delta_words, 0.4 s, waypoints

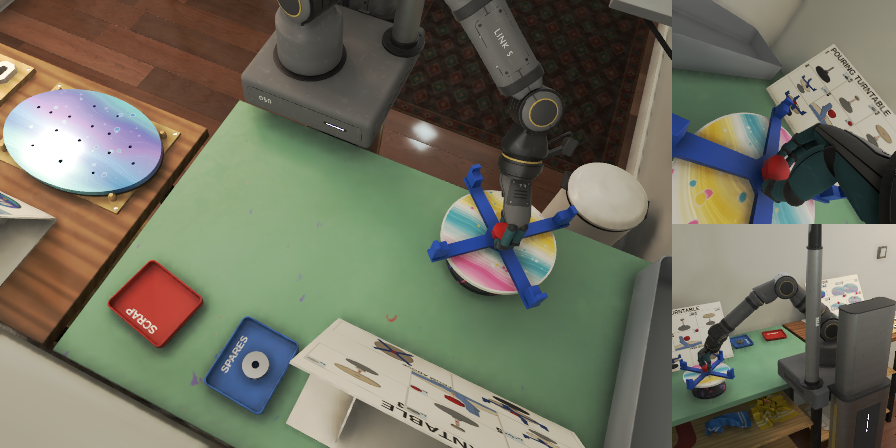R 307 738 388, 0 100 0, -13 0 -99, 28, tips 14 19 104, 18 60 105, 3 58 105. Base. Camera 851, 3 88 47, 100 -3 0

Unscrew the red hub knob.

R left 2 down 2 away 1 tipaway 1 ccw 50 close 15t500524493i500483495m501492497 B500500500
